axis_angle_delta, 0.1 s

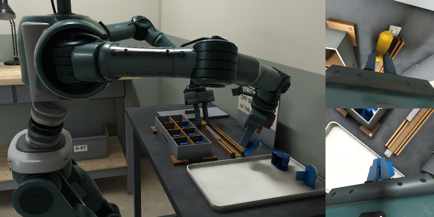R 520 -196 81, -16 32 -94, 64 76 15, 7. L 519 118 33, 5 -38 -93, 100 -2 6, 18. Base. Camera 42 -955 451, 27 92 -30, 96 -28 1

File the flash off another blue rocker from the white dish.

right position: -0.1 5.9 0.2; rotation: 0.68 0.44 -0.58 22.3; gripper: 0.0
left position: 0.0 0.0 -0.4; rotation: 0.96 0.22 0.18 0.3; gripper: 0.0
base: 0.0 0.0 0.0
